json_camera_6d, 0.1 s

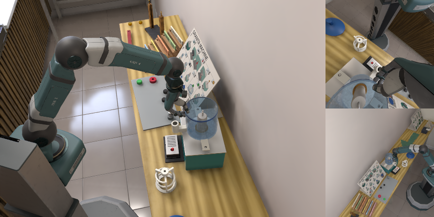R 90 17 1192, 66 49 57, -75 46 47, 3, tips 15 36 124, 23 53 125, 6 55 124. Base. Camera 1954, -6 -67 -74
{"arm": {"position": [0.090, 0.017, 1.192], "rotation": [0.036, 0.740, -0.672, -0.752, 0.463, 0.470], "gripper": 0.003, "thumb": [0.015, 0.036, 0.124], "index": [0.023, 0.053, 0.125], "middle": [0.006, 0.055, 0.124]}, "base": [0.000, 0.000, 0.000]}

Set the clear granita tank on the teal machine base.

{"arm": {"position": [0.093, 0.016, 1.192], "rotation": [0.036, 0.740, -0.671, -0.751, 0.463, 0.470], "gripper": 0.000, "thumb": [0.014, 0.043, 0.122], "index": [0.022, 0.050, 0.124], "middle": [0.006, 0.049, 0.122]}, "base": [0.000, 0.000, 0.000]}
